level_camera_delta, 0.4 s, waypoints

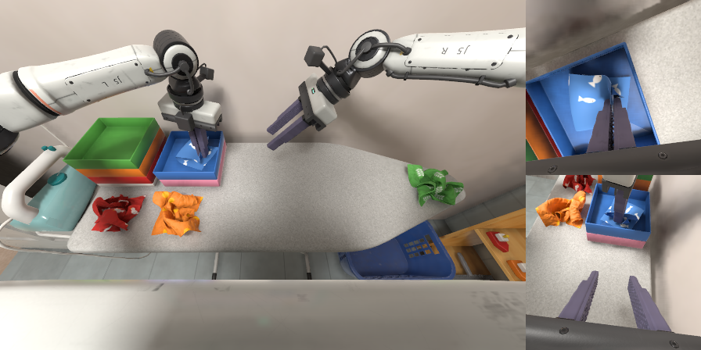R 27 333 360, -65 76 0, 0 -1 100, 50. L -180 390 358, -10 99 2, 97 10 -21, 3. Base. Head 0 55. Camera 1340, 0 82 57, 100 0 0

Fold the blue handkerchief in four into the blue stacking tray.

L501501499499500500501 B500500500 E500500
